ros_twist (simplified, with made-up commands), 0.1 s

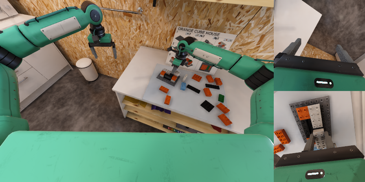R 665 -281 79, 0 0 -100, 82 -57 0, 30. L 621 199 235, 0 0 -100, 0 100 0, 110. Base. Camera 128 1 576, 57 1 -82, 1 -100 0

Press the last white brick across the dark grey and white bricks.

right_twist: {linear: {x: 0.000, y: 0.000, z: 0.000}, angular: {x: 0.00, y: 0.00, z: 0.00}}
right_gripper: {position: 0.001}
left_twist: {linear: {x: -0.004, y: 0.000, z: 0.003}, angular: {x: 0.00, y: 0.00, z: 0.00}}
left_gripper: {position: 0.110}
cmd_vel: {linear: {x: 0.000, y: 0.000}, angular: {z: 0.00}}
